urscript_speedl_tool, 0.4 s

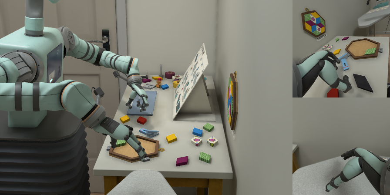R -58 502 1002, 25 91 34, 80 0 -60, 81, tips 13 -10 103, 18 89 104, 3 90 105. L -57 630 1606, -28 89 -35, -80 -1 61, 28, tips 13 -11 91, 13 -67 92, 5 -36 62. Base. Camera 705, -1 34 94, 100 2 0

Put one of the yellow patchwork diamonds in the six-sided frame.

speedl(in_tool([0.001, -0.001, 0.000, 0.00, 0.00, 0.00]), a=5) # right
rq_move(0) # right
set_thumb([0.000, 0.000, 0.000]) # right
set_index([0.000, 0.000, 0.000]) # right
set_middle([0.000, 0.000, 0.000]) # right
speedl(in_tool([-0.192, 0.074, -0.114, 0.32, 0.02, -0.63]), a=5) # left
rq_move(165) # left
set_thumb([0.000, 0.000, 0.000]) # left
set_index([0.000, 0.000, 0.000]) # left
set_middle([0.000, 0.000, 0.000]) # left
set_base([0.000, 0.000, 0.000])
